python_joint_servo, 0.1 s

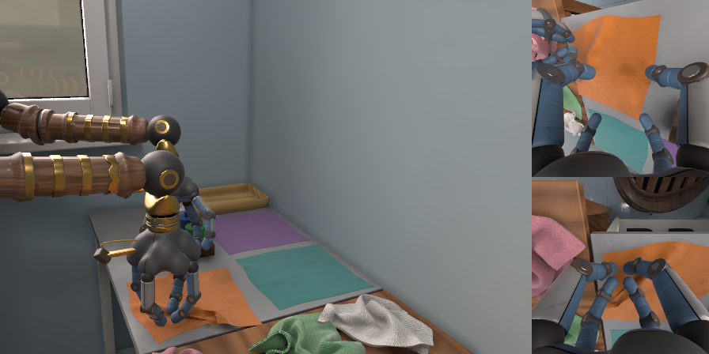R joints -6 -27 13 110 6 -84 -39, 319 -322 821, 0 0 -100, 85 53 0, 19, tips 0 -19 178, 20 0 178, 0 20 179, -20 0 178. L joints -19 4 -17 85 30 -79 -29, 440 -169 864, -14 -48 -87, -51 79 -35, 113, tips 0 66 179, 66 0 179, 0 -66 179, -66 0 179. Torso joints 629. Base. Camera -47 -1023 1341, 63 72 -30, 76 -65 3
right.servo_j([-0.097, -0.473, 0.235, 1.923, 0.110, -1.458, -0.680])
right.gripper.move(0.019)
right.move_thumb(0.000, -0.019, 0.178)
right.move_index(0.020, 0.000, 0.178)
right.move_middle(0.000, 0.020, 0.179)
right.move_ring(-0.020, 0.000, 0.178)
left.servo_j([-0.336, 0.069, -0.289, 1.476, 0.517, -1.376, -0.502])
left.gripper.move(0.113)
left.move_thumb(0.000, 0.066, 0.179)
left.move_index(0.066, 0.000, 0.179)
left.move_middle(0.000, -0.066, 0.179)
left.move_ring(-0.066, 0.000, 0.179)
torso.move(0.629)
base.move(0.000, 0.000, 0.000)

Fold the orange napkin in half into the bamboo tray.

right.servo_j([-0.098, -0.469, 0.235, 1.909, 0.109, -1.448, -0.681])
right.move_index(0.019, 0.000, 0.179)
right.move_ring(-0.019, 0.000, 0.178)
left.move_index(0.067, 0.000, 0.179)
left.move_middle(0.000, -0.067, 0.179)
left.move_ring(-0.067, 0.000, 0.179)
